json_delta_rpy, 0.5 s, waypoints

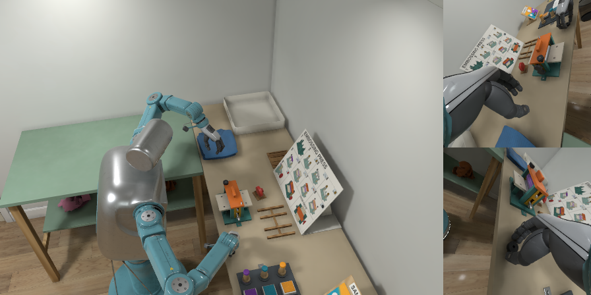R 425 -253 17, 0 0 -100, 50 86 -1, 32, tips 15 23 124, 24 70 125, 6 71 126. L 446 231 179, 0 0 -100, -77 64 0, 35, tips 15 -22 125, 24 -72 125, 6 -72 125. Base. Camera 218 -1194 1423, 14 75 -65, 98 -21 -3

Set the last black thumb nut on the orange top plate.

{"right": {"position": {"x": 0.1, "y": 0.0, "z": 0.3}, "rotation": {"roll": 0.6, "pitch": -0.1, "yaw": -0.5}, "grip": 0.06, "thumb": {"thumb_x": 0.1, "thumb_y": 6.0, "thumb_z": 0.1}, "index": {"index_x": 0.0, "index_y": -8.0, "index_z": 0.0}, "middle": {"middle_x": 0.0, "middle_y": -10.4, "middle_z": 0.1}}, "left": {"position": {"x": -0.3, "y": -0.1, "z": -0.9}, "thumb": {"thumb_x": 0.5, "thumb_y": 0.6, "thumb_z": 0.4}, "index": {"index_x": -0.2, "index_y": -0.8, "index_z": 0.0}, "middle": {"middle_x": -0.1, "middle_y": 0.3, "middle_z": -0.6}}, "base": {"forward": 0.2, "left": 0.0, "turn_left": 0.0}}
